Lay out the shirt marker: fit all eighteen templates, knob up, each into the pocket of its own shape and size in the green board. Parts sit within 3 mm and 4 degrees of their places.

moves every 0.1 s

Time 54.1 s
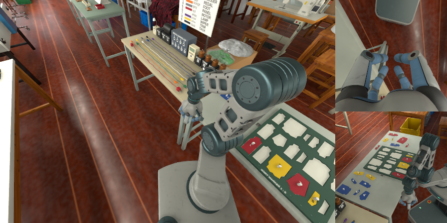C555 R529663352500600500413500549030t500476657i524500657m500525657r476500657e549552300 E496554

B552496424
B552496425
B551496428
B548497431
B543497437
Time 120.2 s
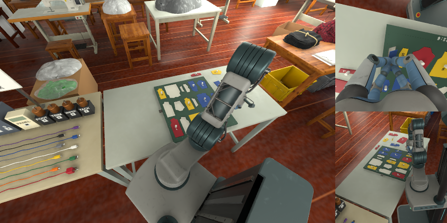C555 R596671373500600499405500530005t500489657i512500657m500513658r488500657e557561332 E452554

hold
R499499500500500500500
Rt500519489i470501479r530501479
hold
R500501500
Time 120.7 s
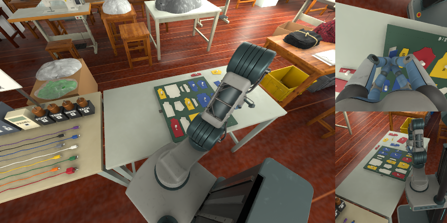C555 R596671373500600500404500529005t500489657i512500657m500513658r488500657e557561331 E452554

R500505500
R500510500
R500512500i470501479r530501479
R500511500i470501479r530501479
R500508500i470501479r530501479
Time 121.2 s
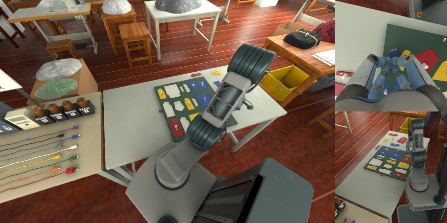C555 R596675373500600500404500530005t500489657i512500657m500513657r488500657e559563333 E452554

R500507500i470501479r530501479
R500506500i470501479r530501479
R500505500i470501479r530501479
Ri470501479r530501479
Ri470501479m500467476r530501479
